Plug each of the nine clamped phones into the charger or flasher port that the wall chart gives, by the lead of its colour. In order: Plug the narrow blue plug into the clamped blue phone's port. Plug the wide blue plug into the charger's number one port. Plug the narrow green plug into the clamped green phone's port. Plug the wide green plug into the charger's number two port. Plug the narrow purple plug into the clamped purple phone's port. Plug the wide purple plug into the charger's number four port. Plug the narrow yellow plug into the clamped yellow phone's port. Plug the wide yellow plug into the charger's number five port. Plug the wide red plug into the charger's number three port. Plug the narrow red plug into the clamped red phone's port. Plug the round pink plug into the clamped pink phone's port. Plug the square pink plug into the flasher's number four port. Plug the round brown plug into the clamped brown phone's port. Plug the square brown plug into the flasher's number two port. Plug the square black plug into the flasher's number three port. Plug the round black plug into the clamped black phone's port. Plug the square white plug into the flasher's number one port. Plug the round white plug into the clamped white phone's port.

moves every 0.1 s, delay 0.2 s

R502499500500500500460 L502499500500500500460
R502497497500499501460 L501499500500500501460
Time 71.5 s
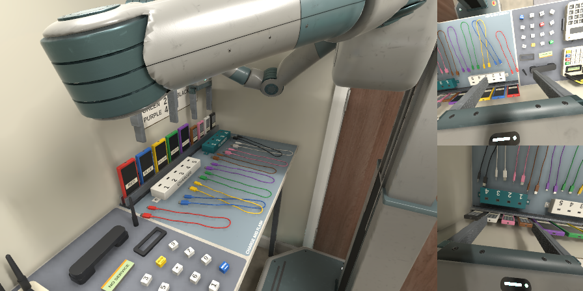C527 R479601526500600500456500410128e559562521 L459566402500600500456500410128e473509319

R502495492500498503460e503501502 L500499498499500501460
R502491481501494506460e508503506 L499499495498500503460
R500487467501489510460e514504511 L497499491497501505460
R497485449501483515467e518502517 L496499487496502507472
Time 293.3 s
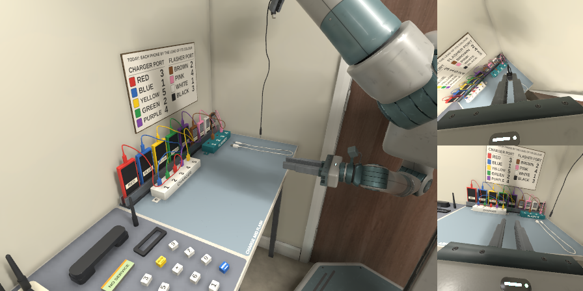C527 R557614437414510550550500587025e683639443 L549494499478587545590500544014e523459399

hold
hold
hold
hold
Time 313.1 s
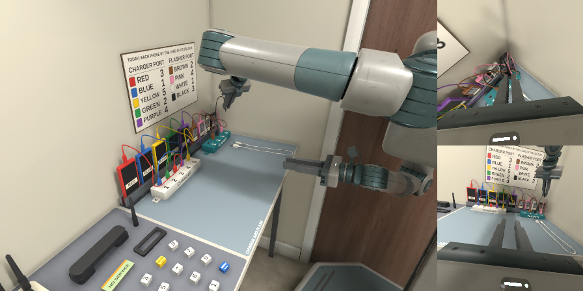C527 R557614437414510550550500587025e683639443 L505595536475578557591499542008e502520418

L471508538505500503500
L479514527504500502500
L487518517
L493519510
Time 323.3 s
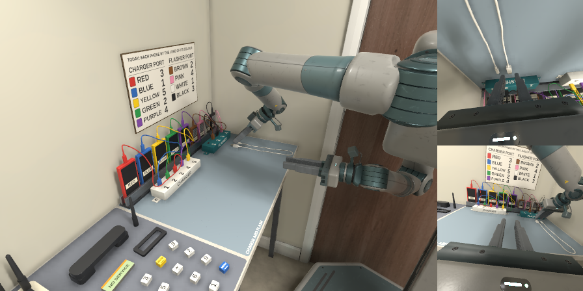C527 R557614437414510550550500587025e683639443 L519634520436574523465500406027e525534446

L500511499
L501507499e499511498
L501503500e499510499
hold
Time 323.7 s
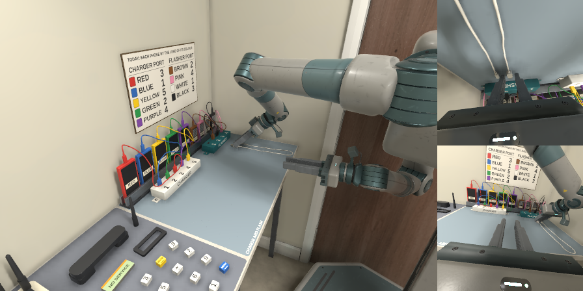C527 R557614437414510550550500587025e683639443 L519638520433571524466500406027e527538448

hold
hold
hold
hold
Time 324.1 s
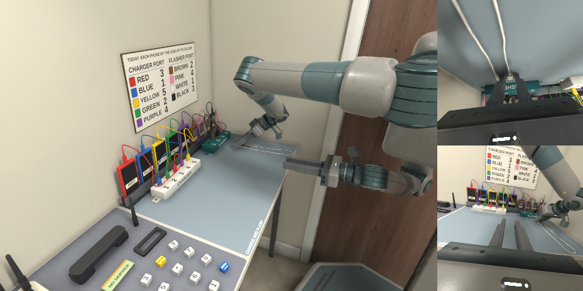C527 R557614437414510550550500587025e683639443 L519639520433570524466500406027e527540447

L500499499500500500473
hold
hold
hold
hold
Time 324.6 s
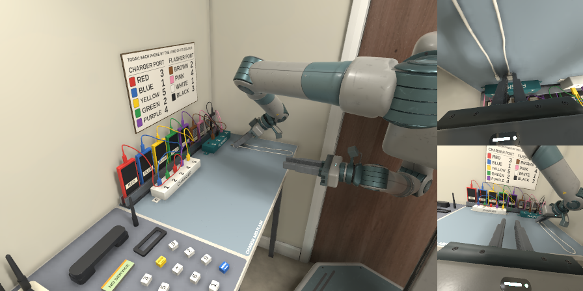C527 R557614437414510550550500587025e683639443 L519639520433571524466500406014e527540447

hold
L501497499
L501493499
L501484499
L501473499500499500500
L502461497499495498500
L503450495498488494500
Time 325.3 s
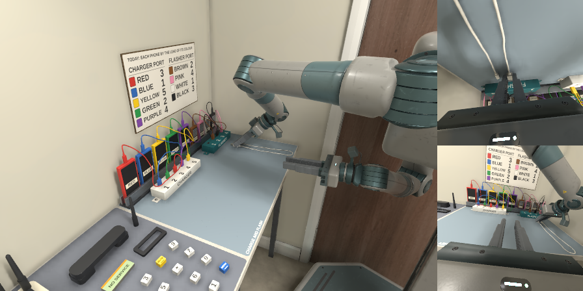C527 R557614437414510550550500587025e683639443 L519638520433571524466500406014e526539447

L507440492497480489500
L510432489497472485500
L512426487498465481500
L514422484499461479500
